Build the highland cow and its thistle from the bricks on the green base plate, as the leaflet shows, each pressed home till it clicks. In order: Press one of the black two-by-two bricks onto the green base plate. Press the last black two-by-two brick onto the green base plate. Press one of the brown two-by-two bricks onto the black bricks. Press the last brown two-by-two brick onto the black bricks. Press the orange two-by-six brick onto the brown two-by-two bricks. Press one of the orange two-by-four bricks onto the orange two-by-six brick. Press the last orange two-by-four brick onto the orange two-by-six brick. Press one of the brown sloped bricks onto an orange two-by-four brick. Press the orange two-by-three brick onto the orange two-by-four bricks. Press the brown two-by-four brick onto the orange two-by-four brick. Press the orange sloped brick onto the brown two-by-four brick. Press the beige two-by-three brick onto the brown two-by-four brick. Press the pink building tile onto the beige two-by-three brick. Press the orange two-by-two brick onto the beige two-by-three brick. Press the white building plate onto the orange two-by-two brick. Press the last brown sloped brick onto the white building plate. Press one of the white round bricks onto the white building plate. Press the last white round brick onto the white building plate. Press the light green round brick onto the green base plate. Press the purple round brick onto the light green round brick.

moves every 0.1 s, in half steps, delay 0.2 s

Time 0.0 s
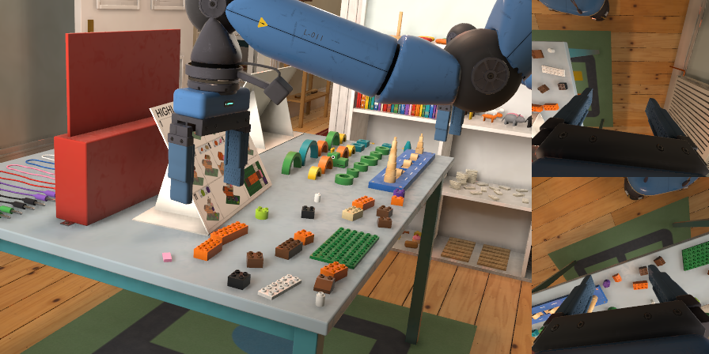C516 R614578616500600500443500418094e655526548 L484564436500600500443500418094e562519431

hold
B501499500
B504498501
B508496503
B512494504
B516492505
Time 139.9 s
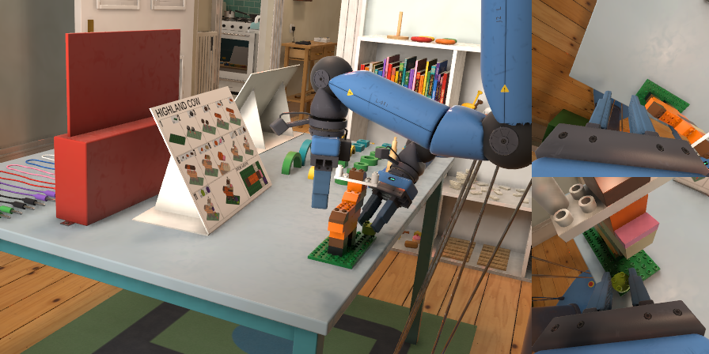C516 R563623571446571454435500576031e655542564 L529593519500600500509500600032e593546473

R499506501
R500508500
R501508499
R500510500
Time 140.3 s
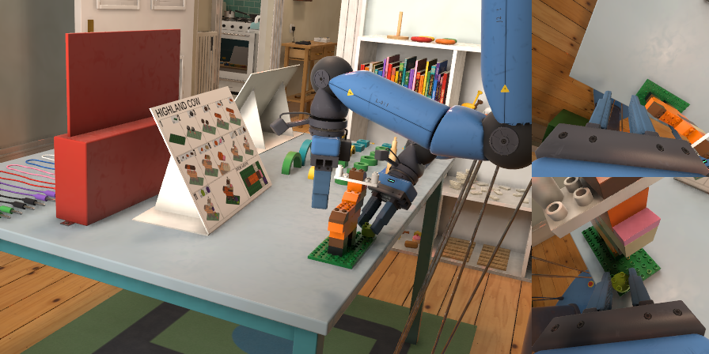C516 R563624571446571454435500576031e654542564 L529593519500600500509500600032e593546473

R500514500
hold
hold
R501504499500500500509
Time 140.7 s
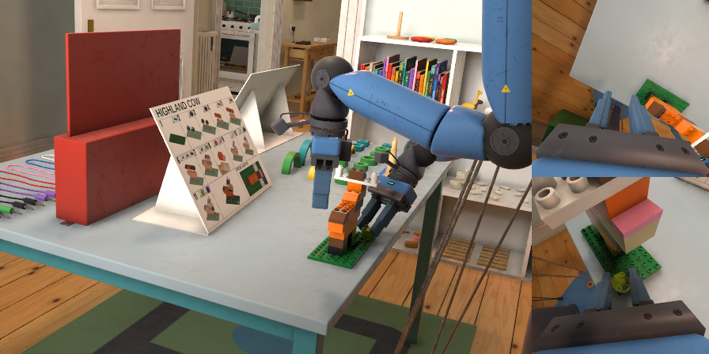C516 R563625571446570454435500576031e654543564 L529593519500600500509500600032e593546473

R501500499500500500518
hold
hold
R501498501
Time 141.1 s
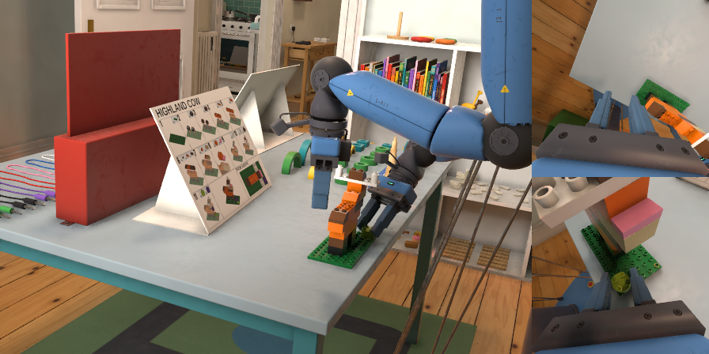C516 R563625571446570454435500576041e654543564 L529594519500600500509500600032e593546473

hold
hold
hold
R510488508
R517472519500502500503
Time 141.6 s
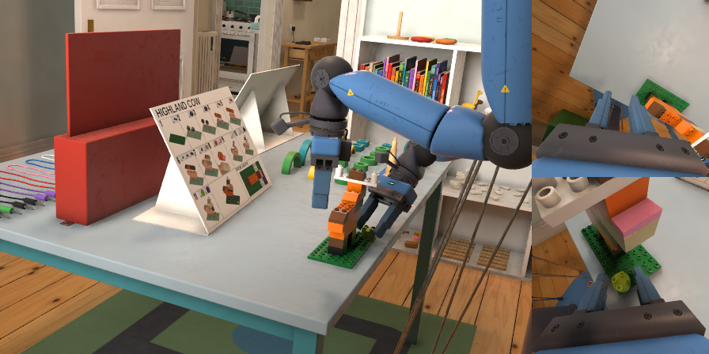C516 R563625571446570454435500576049e654543564 L529593519500600500509500600032e593546473

R509456543
R491448565
R459454580
R434466591
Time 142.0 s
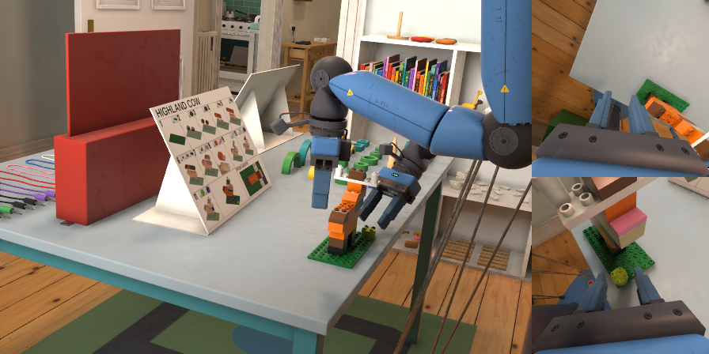C516 R565619576446570454436500577051e653542559 L529593519500600500509500600032e593546473

R438474601 L499500501
R460476611500502500500
R504480612
R547484606
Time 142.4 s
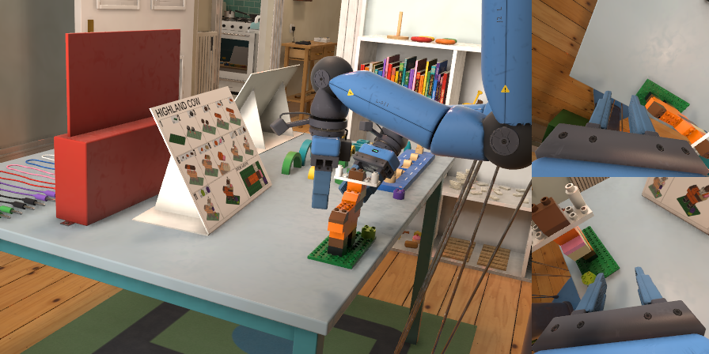C516 R554611596446570454436500577052e639546567 L529593519500600500509500600032e593546473

R574488598501502499500
R586490590
R590494583
R592494581
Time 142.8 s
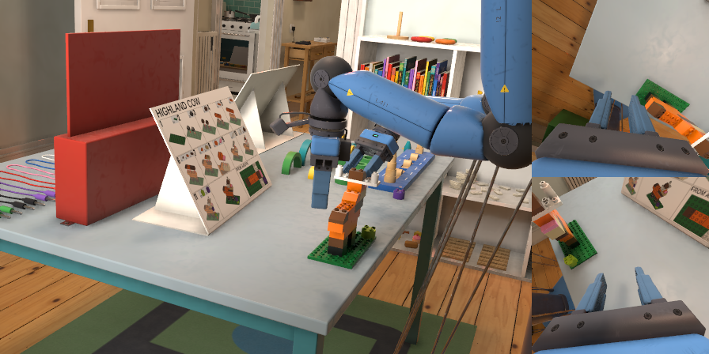C516 R561608619445570455437500578052e629548576 L529593519500600500509500600032e593546473

R593494583
R595496582501502499500
R595500582
R589508578
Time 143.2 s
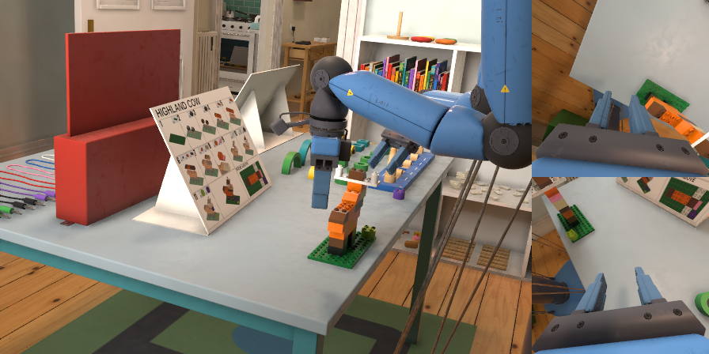C516 R581606638444570456437500578052e626547587 L529593519500600500509500600032e593546473

R562534557
R531556531500500497500
R503554506
R486536491
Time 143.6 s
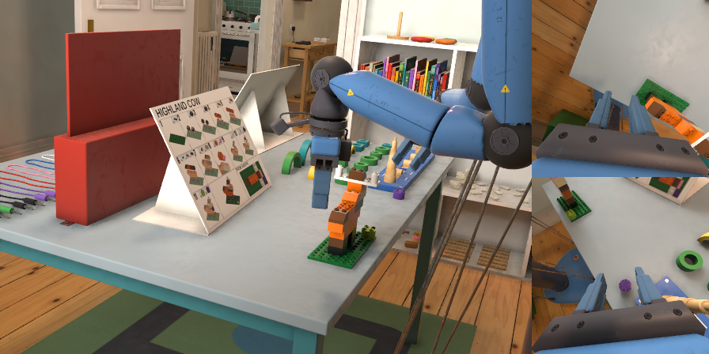C516 R599609654444570456438499579052e629545603 L529593519500600500509500600032e593546473

R486518488
hold
hold
hold
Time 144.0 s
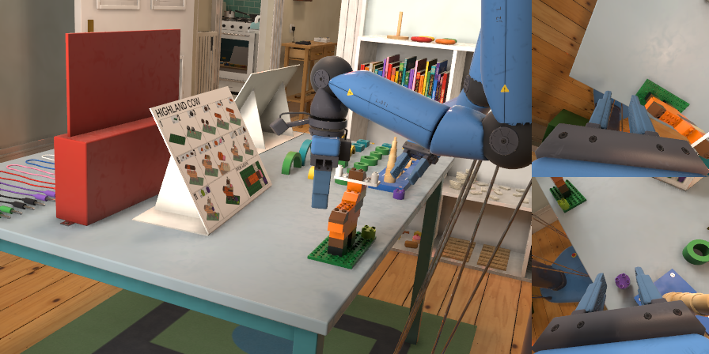C516 R598617654444571456438500579052e628544606 L529593519500600500509500600032e593546473

R496522498
R492544494
R492544494
R493534495
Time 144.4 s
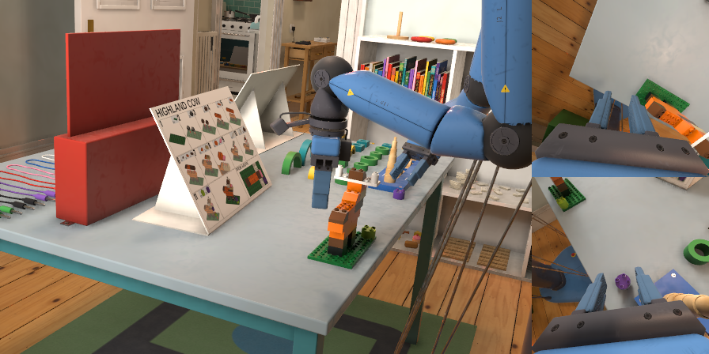C516 R598619654444571457438500579052e628544607 L529593519500600500509500600032e593546473

R497518497
hold
hold
R500500500500500500460
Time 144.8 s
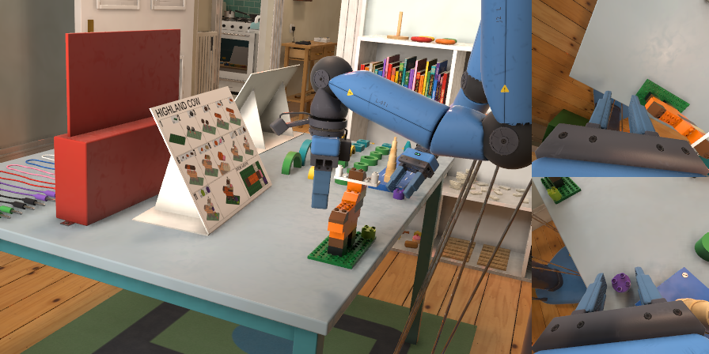C516 R597627652444571456438500579052e628542610 L529593519500600500509500600032e593546473

R500500500500500500460
R500500500500500500460
hold
R500500500500500500462
hold
